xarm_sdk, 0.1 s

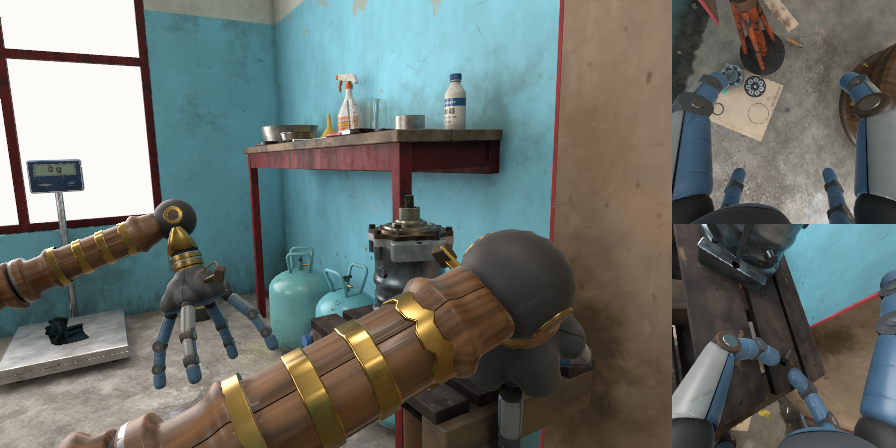R 834 -174 559, 63 52 -58, 63 -78 0, 22, tips 0 -21 163, 146 0 157, 0 21 163, -146 0 158. L 539 245 451, 13 -38 -91, -48 -83 28, 195, tips 0 110 179, 110 0 179, 0 -110 179, -110 0 179. Camera 393 -535 820, 46 88 -15, 88 -47 -3
right.set_servo_cartesian([834.2, -174.0, 559.0, 179.9, -54.8, 39.2])
right.set_gripper_position(97)
right.move_thumb(0.0, -21.0, 163.3)
right.move_index(145.6, 0.0, 157.4)
right.move_middle(-0.4, 21.0, 163.1)
right.move_ring(-145.9, 0.0, 157.8)
left.set_servo_cartesian([538.7, 244.5, 450.9, 162.8, -16.7, -24.8])
left.set_gripper_position(850)
left.move_thumb(0.0, 109.8, 178.8)
left.move_index(109.8, 0.0, 178.8)
left.move_middle(0.0, -109.8, 178.8)
left.move_ring(-109.8, 0.0, 178.8)

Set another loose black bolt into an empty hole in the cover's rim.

right.set_servo_cartesian([834.1, -174.9, 556.0, 179.9, -54.8, 39.2])
right.set_gripper_position(96)
right.move_thumb(0.0, -21.0, 163.2)
right.move_index(145.4, 0.0, 157.8)
right.move_middle(-0.4, 21.1, 163.0)
right.move_ring(-145.2, 0.0, 158.1)
left.set_servo_cartesian([538.9, 244.6, 450.6, 162.8, -16.8, -24.8])
